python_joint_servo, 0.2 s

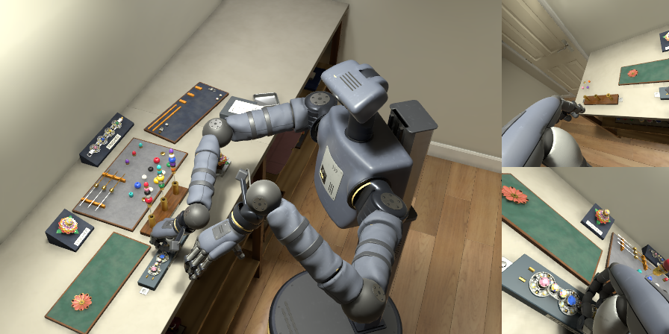R joints 83 9 -96 77 47 -94 109, 622 -33 28, 4 -2 -100, 79 -61 4, 0, tips 17 41 105, 20 50 106, 7 44 64, -10 42 57, -22 41 52. L joints 109 56 -66 98 81 -100 38, 529 301 375, 0 0 -100, -100 0 0, 96, tips 15 12 123, 21 -106 124, 4 -106 125, -13 -107 122, -28 -104 102. Torso joints 656. Base. Camera 676 1073 1420, -20 -69 -69, -96 27 1
right.servo_j([1.452, 0.155, -1.679, 1.348, 0.829, -1.633, 1.900])
right.gripper.move(0.000)
right.move_thumb(0.017, 0.041, 0.105)
right.move_index(0.020, 0.050, 0.106)
right.move_middle(0.007, 0.044, 0.064)
right.move_ring(-0.010, 0.042, 0.057)
right.move_little(-0.022, 0.041, 0.052)
left.servo_j([1.901, 0.986, -1.158, 1.703, 1.418, -1.738, 0.670])
left.gripper.move(0.096)
left.move_thumb(0.015, 0.012, 0.123)
left.move_index(0.021, -0.106, 0.124)
left.move_middle(0.004, -0.106, 0.125)
left.move_ring(-0.013, -0.107, 0.122)
left.move_little(-0.028, -0.104, 0.102)
torso.move(0.656)
base.move(0.000, 0.000, 0.000)

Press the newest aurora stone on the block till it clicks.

right.servo_j([1.435, 0.146, -1.688, 1.328, 0.825, -1.621, 1.897])
right.move_thumb(0.020, 0.056, 0.096)
right.move_index(0.022, 0.036, 0.097)
right.move_little(-0.021, 0.041, 0.052)
left.servo_j([1.900, 0.980, -1.161, 1.693, 1.416, -1.736, 0.665])
